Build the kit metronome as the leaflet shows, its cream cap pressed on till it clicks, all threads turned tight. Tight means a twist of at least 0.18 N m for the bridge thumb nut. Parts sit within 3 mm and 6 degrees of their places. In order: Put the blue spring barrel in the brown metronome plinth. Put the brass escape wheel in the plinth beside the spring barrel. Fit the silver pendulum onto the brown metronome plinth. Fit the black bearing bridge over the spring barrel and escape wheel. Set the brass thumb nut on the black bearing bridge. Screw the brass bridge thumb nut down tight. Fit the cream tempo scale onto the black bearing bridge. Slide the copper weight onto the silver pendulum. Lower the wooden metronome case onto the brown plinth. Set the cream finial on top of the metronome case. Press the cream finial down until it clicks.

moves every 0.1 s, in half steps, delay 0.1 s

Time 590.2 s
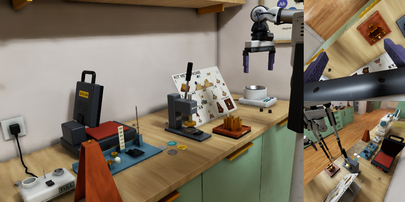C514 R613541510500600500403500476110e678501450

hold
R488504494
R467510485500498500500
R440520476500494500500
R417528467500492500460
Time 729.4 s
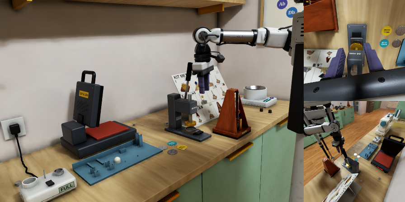C514 R548560499505600505443507418038e634511489

R401546441498482501500
R401548444498482501500
R399548448498484501500
R396546450496482501500
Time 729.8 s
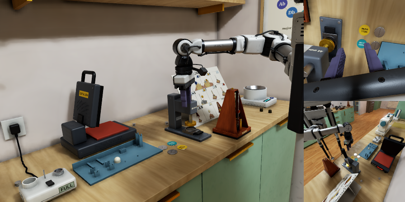C514 R526570487504600505454506411038e613515494

R396546453496482501500
R397548455498482501500
R397548457500482503500
R395548459497482503500
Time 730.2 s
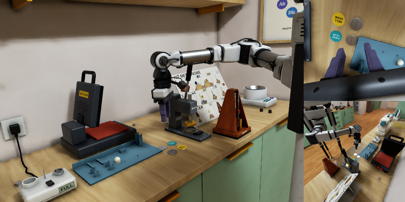C514 R503580477503600503467504406038e589521494

R393548460497482503500
R395548459498480501500
R393548460500480503500
R395548461498482504500
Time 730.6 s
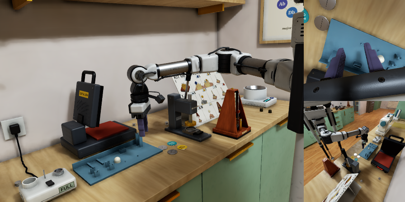C514 R483589469502600502479502402038e572526489

R402544464497484503500
R411538469500484503500
R433528477500488503500
R456518487500492503500
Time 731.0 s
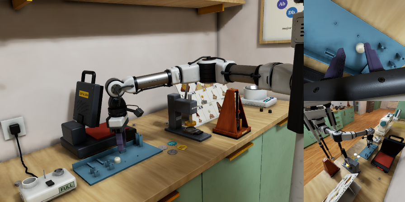C514 R463598462501600500491500400038e552533479

R479510496
hold
hold
R500498500
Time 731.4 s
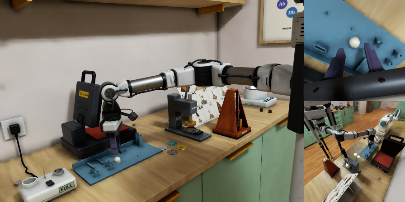C514 R459600461500600500493500400038e547535475

hold
hold
R500510500
R500522500
R500534500
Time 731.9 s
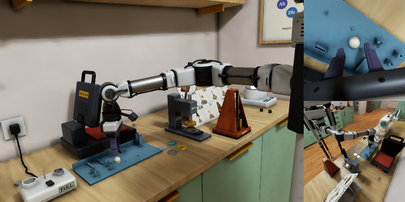C514 R459602461500600500493500400038e547536475

R500538500
R500534500
R500524500
hold
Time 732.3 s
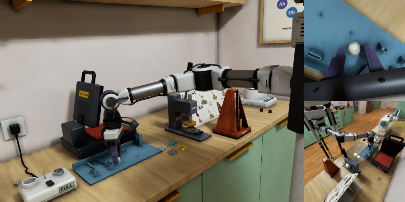C514 R459608461500600500493500400038e547539474

R500504500
R500500500500500500462
hold
hold
hold
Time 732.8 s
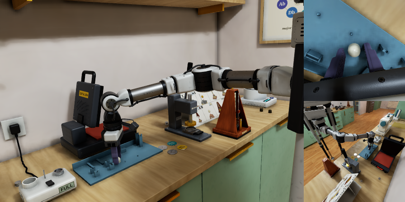C514 R459609461500600500493500400025e547540474

hold
hold
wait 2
R500484500
R504468502500502500500
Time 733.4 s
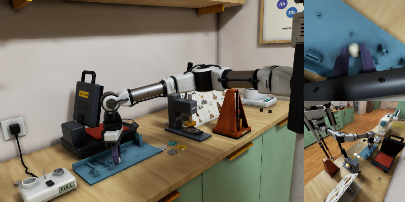C514 R459609461500600500493500400023e547540474

R522456511500506500500
R543450519499510498500
R573448534499516498500
R595448545500522500500
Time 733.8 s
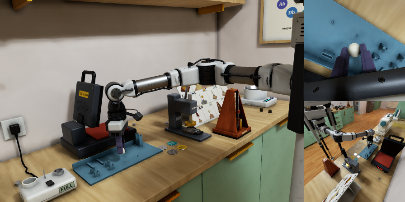C514 R465599463500600500487500401023e552535478

R606452549500526500500
R608454549499526498500
R611454549499526498500
R611454549499526498500
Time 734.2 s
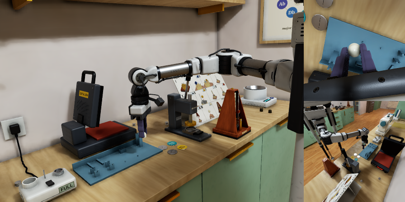C514 R488589474500600500469500405023e573528490

R610454550499526498500
R610456550499526498500
R610454550499526498500
R610454550499526498500
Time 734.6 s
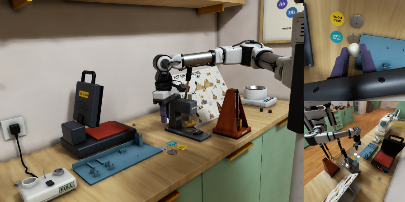C514 R512579484500600500452500412023e598521495

R610454550500526500500
R610456550500526500500
R610456550499526498500
R608454549499526498500
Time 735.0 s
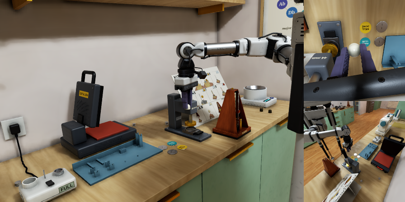C514 R539569496500600500434500425023e628515492

R608454549500526500500
R610454550502526499500
R610456550500524497500
R608458552499524498500
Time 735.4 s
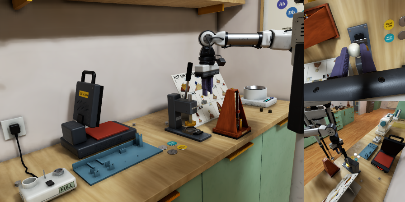C514 R559560505500600500422500437023e644513485

R607460553500524500500
R604468553500522500500
R588482545502520499500
R563498534502514499500
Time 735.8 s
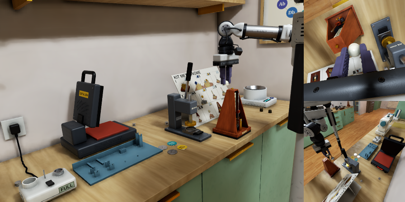C514 R582552516500600500413499451023e659511476

R533510519500508500500
R511516507
R500512500
hold
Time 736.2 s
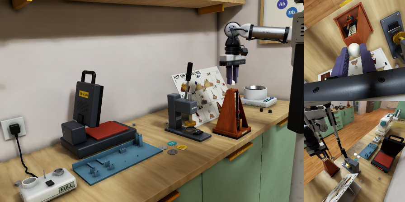C514 R588554519500600500410500456023e664513473

hold
hold
R502502499502500499500
R502506499
R502512499
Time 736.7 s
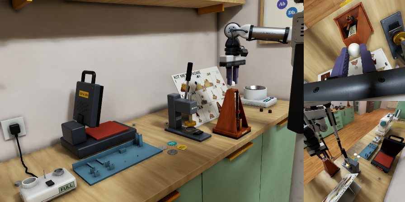C514 R588555519500600500410500456023e664513473

R500516500
R500514500
R499512498
R500510500
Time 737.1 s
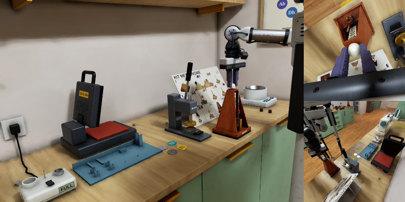C514 R588557519500600500410501456023e664514473

R500510500
hold
hold
hold
R500502500499500498510
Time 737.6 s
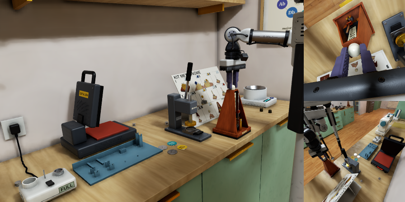C514 R588559519500600501410500456023e664515473

R500502500499500498508
hold
hold
hold
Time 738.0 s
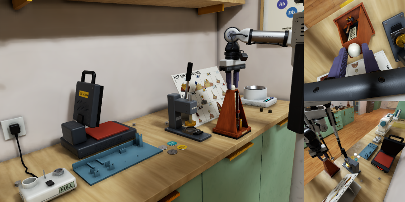C514 R588559519501600500410501456031e664515473

hold
R500494500
R500484500
R500476500
R500474500
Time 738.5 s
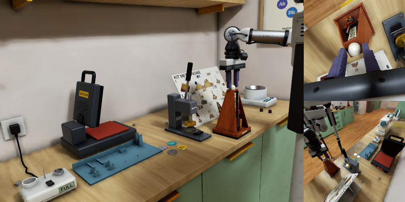C514 R588558519501600500410501456031e664514473

R500478500
hold
hold
R500500500500500500470
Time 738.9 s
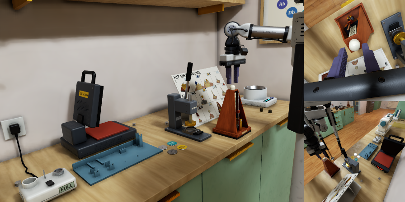C514 R588553519501600500410501456031e663512473

hold
R500500500
hold
hold
hold
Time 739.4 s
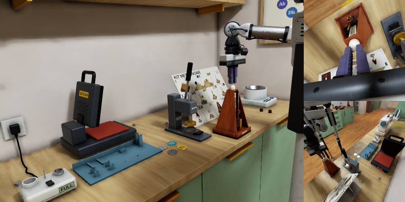C514 R588553519501600500410501456000e663512473

R500502500
R500506500
R500512500
R500514500
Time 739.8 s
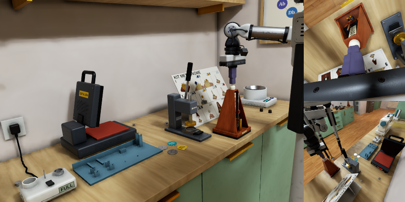C514 R588554519501600500410501456000e663512473

R500514500
R500516500
R500520500
R500524500
